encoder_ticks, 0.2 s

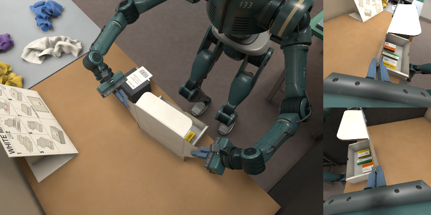R joints 74 31 -66 58 119 -71 -71, 617 -106 169, 8 80 -59, 100 -7 4, 2. L joints 56 35 -30 65 95 -85 -64, 605 215 169, 20 -78 -60, -97 -23 -3, 7. Torso joints 363. Base. Camera 856 346 1001, -33 -35 -88, -65 76 -7
2892,2399,1295,2704,3397,1243,1245,2,2690,2448,1712,2786,3129,1082,1316,7,363,0,0,2048

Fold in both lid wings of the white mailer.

2867,2503,1264,2926,3311,1428,1475,0,2616,2510,1712,2950,3097,1205,1485,0,362,0,0,2048
